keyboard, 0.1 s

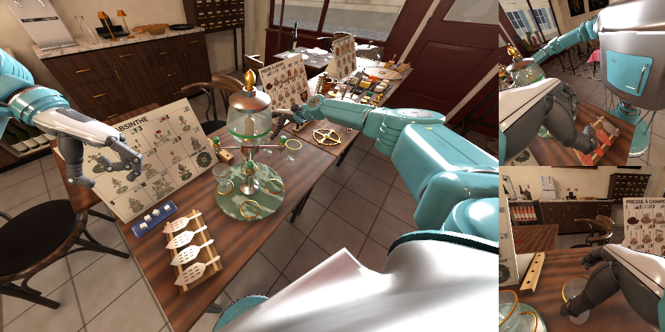R 83 437 607, -62 76 -18, -29 0 96, 86, tips 15 -4 124, 24 98 125, 6 97 125. L -248 245 178, 10 88 -47, -98 -1 -21, 34, tips 15 -13 111, 16 -81 111, 6 -43 74. Base. Camera 573, 0 74 67, 100 0 0

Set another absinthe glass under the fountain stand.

R> d1 f10
